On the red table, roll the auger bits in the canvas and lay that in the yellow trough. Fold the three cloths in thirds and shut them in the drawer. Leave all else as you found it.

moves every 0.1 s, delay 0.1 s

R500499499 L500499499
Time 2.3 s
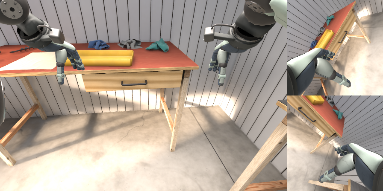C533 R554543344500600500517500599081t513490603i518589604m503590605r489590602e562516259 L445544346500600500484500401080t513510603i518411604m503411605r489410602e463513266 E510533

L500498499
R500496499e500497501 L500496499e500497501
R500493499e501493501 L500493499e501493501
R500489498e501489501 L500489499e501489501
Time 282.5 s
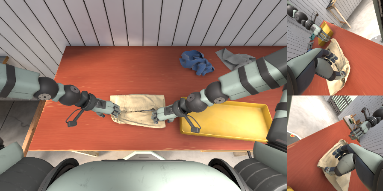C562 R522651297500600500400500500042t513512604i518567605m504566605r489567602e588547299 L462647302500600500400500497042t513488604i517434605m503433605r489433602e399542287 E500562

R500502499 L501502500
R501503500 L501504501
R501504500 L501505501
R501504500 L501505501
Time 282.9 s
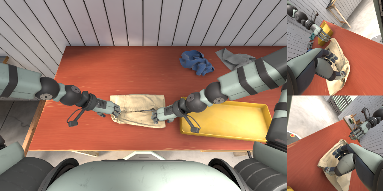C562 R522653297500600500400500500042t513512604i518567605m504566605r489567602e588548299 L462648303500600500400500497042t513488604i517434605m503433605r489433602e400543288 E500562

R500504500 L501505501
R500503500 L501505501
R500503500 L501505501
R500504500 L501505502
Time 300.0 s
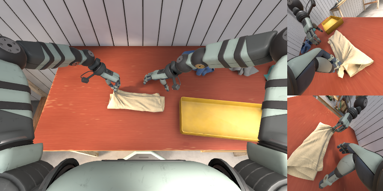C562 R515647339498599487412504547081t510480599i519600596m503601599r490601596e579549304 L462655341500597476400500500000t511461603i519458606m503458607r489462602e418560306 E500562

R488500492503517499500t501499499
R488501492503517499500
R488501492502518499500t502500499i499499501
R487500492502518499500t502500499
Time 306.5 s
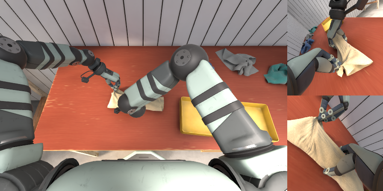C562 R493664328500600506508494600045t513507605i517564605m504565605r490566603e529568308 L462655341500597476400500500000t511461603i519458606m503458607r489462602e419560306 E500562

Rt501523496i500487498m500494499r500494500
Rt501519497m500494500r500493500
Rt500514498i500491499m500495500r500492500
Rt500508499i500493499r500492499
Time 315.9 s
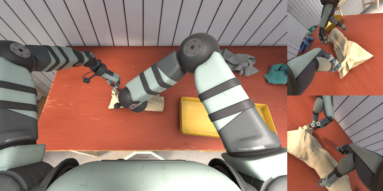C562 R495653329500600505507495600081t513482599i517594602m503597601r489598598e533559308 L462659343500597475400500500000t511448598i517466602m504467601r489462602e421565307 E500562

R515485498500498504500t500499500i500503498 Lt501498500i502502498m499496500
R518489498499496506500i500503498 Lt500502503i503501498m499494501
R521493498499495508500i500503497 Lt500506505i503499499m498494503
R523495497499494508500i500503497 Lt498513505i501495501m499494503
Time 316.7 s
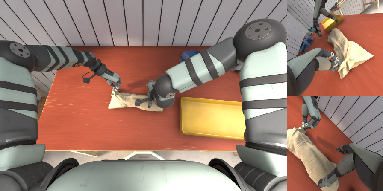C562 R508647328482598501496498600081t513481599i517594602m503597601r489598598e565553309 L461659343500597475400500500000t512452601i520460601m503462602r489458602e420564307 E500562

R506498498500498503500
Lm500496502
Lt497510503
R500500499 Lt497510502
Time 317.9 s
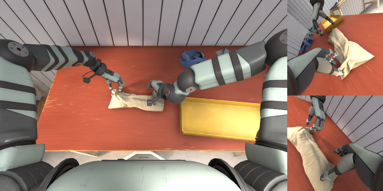C562 R511647330481598496470498595071t512496604i518575606m503583605r489583602e581555304 L462658343500597477400500500039t508486607i523434604m502435604r489434602e420563307 E500562

R505501505501480499500i500493499m500490500r500490500 L500496499501500500500t502503499i498498501
R504501505501480499500t500505500i500497500m500489500r500489500 L500496499t502502499i497500501r500499500
R504502505500480499500t500507500i500496500m500495500r500495500 L500496500501500500500i497500500
R504501505500480499500t500510500m500495500r500495500 L501496500501500500500t501500499i497500500
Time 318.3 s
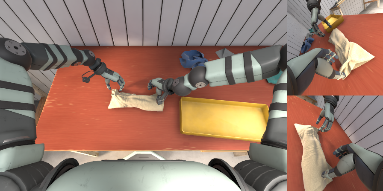C562 R513648332484598492445498583056t512502605i518570605m503571605r489571602e588556302 L462657344500597478400500500045t511489606i520432604m503432604r489432602e419562306 E500562

R505501505501481499500t500504500i500499500m500499500r500497500e508505497 L501496499502500500500t501500499
R504501504501481500500t500504500i500496500m500496500e504505499 L501496499i499500501
R504502504501481500500t500499500i500499500m500499500r500499500e499502501 L501496499m500500501
R504501504501480499500t500502500m500498500e495502503 L501496499501500499500t501500500i499501501
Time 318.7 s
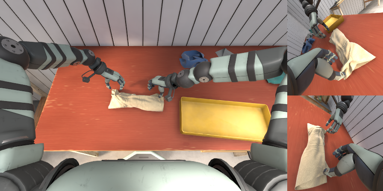C562 R515649334487599489424497565048t513507605i517567605m503568605r489568602e589557301 L462655344500598479400500500045t512489605i518432605m503432605r489432602e419561306 E500562

R504501504501480499500t500503500 L500496499
R504501504500481499500 L500496499501500500500
R504502504500481499500i500498500m500499500 L501496499
R503501505501481499500t501511499i500493499m500496499 L501496499501500500500
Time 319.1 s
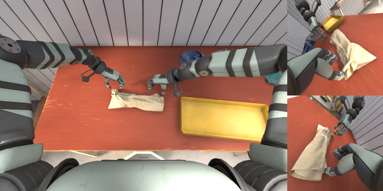C562 R517650336492599486409498541045t513510605i517567605m503568605r489568602e587557302 L462654344500598480400500500044t512489605i518433606m503432605r489432602e419559306 E500562

R504501504501481499500t500501500i500501500m500499500 L501496500
R504501504500481499500m500501500 L500496500502500500500
R503501504500482499500i500504500 L500496499
R503501503501484499500 L500497499
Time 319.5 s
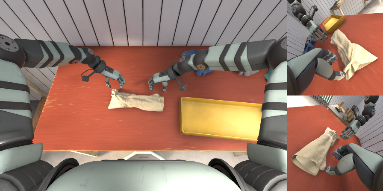C562 R518650338497599485401499515043t513512605i518567605m503567605r489568602e581557305 L463653344500598483400500500044t512489605i518433606m503432605r489432602e418558305 E500562

R502501502501487499500 L501498498
R502500501500491500500 L501498499
R502500500500495500500
hold
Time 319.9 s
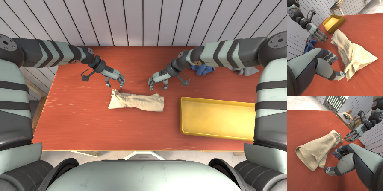C562 R519651339500599486400500500044t513511605i517567605m503568605r489568602e578558306 L463652344500598482400500500044t512489605i518433606m503432605r489432602e419558305 E500562

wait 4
L500499498
hold
L499499498501500500500
hold
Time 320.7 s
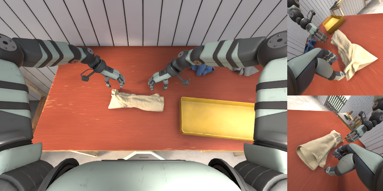C562 R519651339500599486400500500044t513511605i517567605m503568605r489568602e578557306 L463652344500598483400500500044t512489605i518433606m503432605r489432602e418557305 E500562

L500499499
Rt500502499i500499500m500499500r500499500
R499501499501500500500t500506499i500495500m500495500r500495500 L503500498501500500500
R499504499502500500500t500509500i500492500m500492500r500492500 L507502497502500500500
R498507498503500500500t500511500i500490500m500490500r500489500 L511503496503500500500
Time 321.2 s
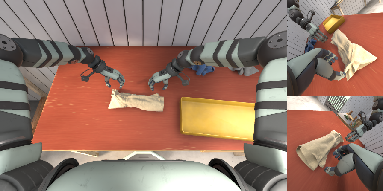C562 R519651340500599487400500500038t513514604i517565605m503565605r489566602e578558306 L463653344500599484400500500044t512489605i518433606m503432605r489432602e419557305 E500562

R498508498505500500500t500510500i500489500m500489500r500489500 L514503495504500500500
R497508499506500500500t500501500i500499500m500499500r500494500 L514503495505500500500
R497508499505500500500t501508498i500496499m500497499r500495500 L515504494506500500500
R498509498505500500500t500501500i500499500m500498500r500498500 L514505494505500500500
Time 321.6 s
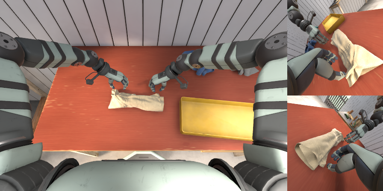C562 R518655340500600493400500500021t513523604i517556605m503556605r489555602e577559307 L468654343500599490400500500044t512489605i518433606m503432605r489432602e420556306 E500562

R499509498505500500500t500503500i500496500m500495500r500498500 L514506495505500500500
R499509498505500500500t499501501 L511509495505500500500
R499509498505500500500t500505499m500499500r500499500 L508511496505500500500
R499509497505500500500t500499500i500500501m500499500 L505512496505500500500
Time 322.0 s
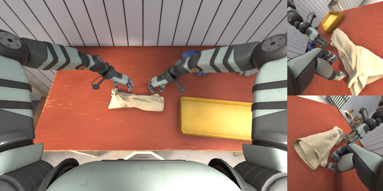C562 R517659340500600500400500500014t513526604i517553605m503552605r489553602e577561307 L474658341500600497400500501044t512489605i518433606m503432605r489432602e422557306 E500562

R500508497505500500500t500502500i500499500 L503512497505500500500
R500506498t501509497i500494498m500497499 L501510497
R500504499502500500500t500499500i500498499m500499500 L501507498502500500500
R500502499t500498501i500501501m500500501 L500503499
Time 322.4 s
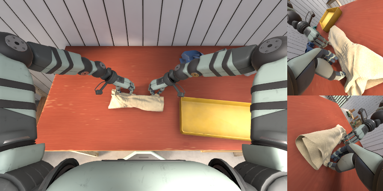C562 R517662339500600506400500500006t513532603i517549604m503551605r489552602e577562307 L475662341500600502400500501044t512489605i518433606m503432605r489432602e422560307 E500562

R500500498501500500500i500503501m500501501
R500499499m500501500
hold
hold
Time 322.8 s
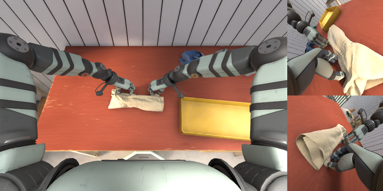C562 R517662339500600507400500500012t513527605i517552605m503552605r489552602e578562307 L475663341500600503400500500044t512489605i518433606m503432605r489432602e422560307 E500562

R500500499 L500500499
R500501499 L500501499
R500501499
R500501499 L500501499
R500501499 L500501499
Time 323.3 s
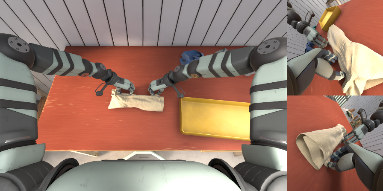C562 R517663339500600507400500500012t513527605i518552605m503552605r489552602e577563307 L475663341500600503400500500044t512489605i518433606m503432605r489432602e423560307 E500562

R500501499 L500501499
R500501499 L500501499
R500501499 L501501499
R500501499 L500501499
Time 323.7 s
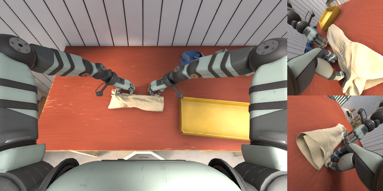C562 R517664339500600507400500500012t513527605i518552605m503552605r489552602e577563307 L475664341500600503400500500044t512489605i518433606m503432605r489432602e423561307 E500562

R500501499 L500501499
R500501499
Li500499500
Lt501499499
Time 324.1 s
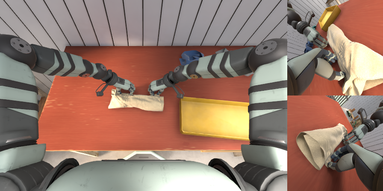C562 R517664340500600507400500500012t513527605i517552605m503552605r489552602e577564308 L475664341500600503400500500044t512489605i518432606m503432605r489432602e423561308 E500562

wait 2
R501501500
R501501502 L500501500i500500499
R501501503i500500501 L500501501
R501501504t499499500 L500500501
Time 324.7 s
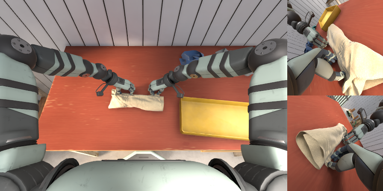C562 R517664341500600507400500500011t513528605i518551605m503552605r489552602e577564308 L475665341500600503400500500044t513489604i518433605m503432605r489432602e423561308 E500562

R501501504 L500500501
R501501504 L500501502i500500501
R501501504 Lt499500501
R501501504 L500500501
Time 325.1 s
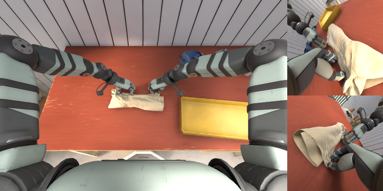C562 R518664343500600507400500500012t513527605i518551606m503552605r489552602e576565308 L475665342500600503400500500044t514489604i518433605m503432605r489432602e423562308 E500562

R502501504
R502501504 L499501502501499500500
R501500504i500502500 Lt498500500
R501501504 L499501501
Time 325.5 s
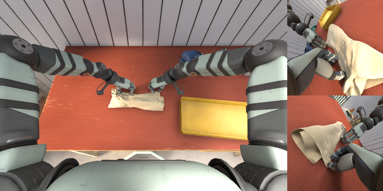C562 R518664344500600507400500500012t513527605i518551606m503552605r489552602e576565308 L475664343500600504400500500044t513489605i518432606m503432605r489432602e423562308 E500562

R501501504 L499501501t498501500
R501500504 L500501502
R501500504
R501501504i501501500 L500500501
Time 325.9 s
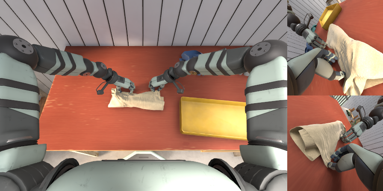C562 R518664346500600507400500500013t513527605i518552606m503552605r489552602e575565309 L475664343500600504400500500044t513489605i518432606m503432605r489432602e424562308 E500562

R501501503 L499501501
R501501503 L499501502i500500499
R501501502i500500499
Lt499500499
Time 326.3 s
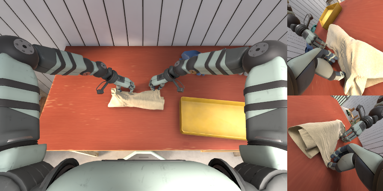C562 R519664348500600507400500500013t513527605i519552605m503552605r489552602e575566309 L475664344500600504400500500044t512489605i518433605m503432605r489432602e424562308 E500562

Ri499499500
L500500499i500500501
hold
hold
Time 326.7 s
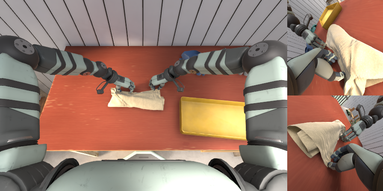C562 R519664348500600507400500500012t513527604i518552605m503552605r489552602e575566309 L475665344500600504400500500044t512489604i518433605m503432605r489432602e424562308 E500562

Lt501500500
hold
Lt501500501
hold
R500499499t500497500i500503500m500502500r500502500 Li500499500
R500495499499500500500t500493500i500507500m500506500r500506500 L500497499
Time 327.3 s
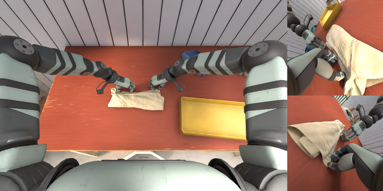C562 R519664348500600507400500500012t513527604i518551605m503552605r489552602e575566309 L475664344500600504400500500044t512489605i518433606m503432605r489432602e423562308 E500562

R500489499498500500500t500490500i500511500m500509500r500509500 L500493499499501500500
R498483499497500500500t500489500i500511500m500511500r500510500 L499488500
R497479499496500500500t500490500i500509500m500510500r500510500 L498485500498500500500
R493480495496500500500t500494500 L497485499498499500500
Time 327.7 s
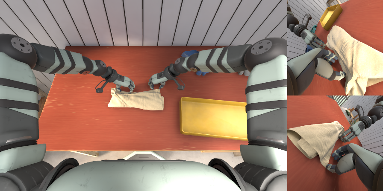C562 R518659347500600503400500500033t513517605i518563605m503562605r489562602e575562308 L474661344500600503400500501044t512489605i518432606m503432605r489432602e423559307 E500562

R488483492 L495486498498498500500
R484489489499500500500 L492487497499497500500
R483491489 L490488497500497500500
R483492488 L489489497500496500500
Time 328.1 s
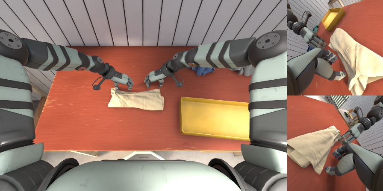C562 R513653344500600500400500500042t512512605i518566605m503567605r489567602e573558308 L472656343500600500400500497044t512489605i518432606m503432605r489432602e420555305 E500562

R482492488 L490490496500496500500
R482494486 L490490495500496500500
R482497486 L490489495500496500500
R483500486 L489490495500495500500
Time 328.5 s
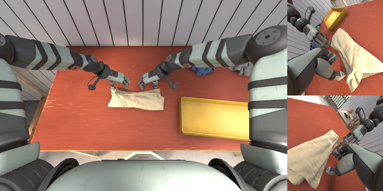C562 R506651340500600500400500500042t512512605i518566605m503567605r489567602e570555308 L468652342500600500400500492044t512489605i518432606m503432605r489432602e416551302 E500562

R484503486 L489490496500496500500
R486506486 L490491496500496500500
R489506489 L493492496500497500500
R491505491 L494494497500497500500
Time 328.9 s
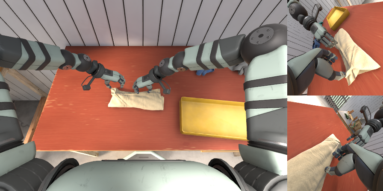C562 R499653335500600500400500500042t512512605i518566605m503567605r489567602e567556309 L463648341500600500401501485044t512489605i518432606m503432605r489432602e412548299 E500562

R494503493 L496495497
R497501495 L498497498
hold
hold
